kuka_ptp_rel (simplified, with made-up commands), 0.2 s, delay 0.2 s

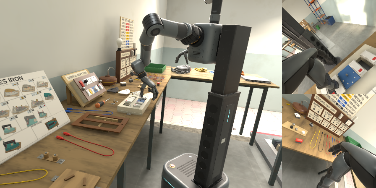R joints 9 40 0 121 45 -84 5, 540 -303 231, -2 0 -100, 94 34 -2, 96, tips 17 -13 122, 29 106 123, 6 107 125, -18 107 121. L joints -29 100 -14 129 105 -70 -127, 203 393 73, 1 4 -100, 85 53 3, 70, tips 18 -4 124, 28 -91 125, 6 -91 125, -13 -40 67. Torso joints 759. Base. Camera -713 1159 463, 76 -58 -30, -60 -80 6

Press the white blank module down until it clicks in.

R: PTP_REL {A1 -0.24, A2 0.00, A3 0.23, A4 0.13, A5 0.11, A6 0.08, A7 -0.13}
L: PTP_REL {A1 -0.87, A2 1.20, A3 0.65, A4 0.57, A5 0.70, A6 0.89, A7 -0.06}
L: GRIP(69.6)
L: SET_thumb({thumb_x -1.2, thumb_y 0.7, thumb_z 0.0})
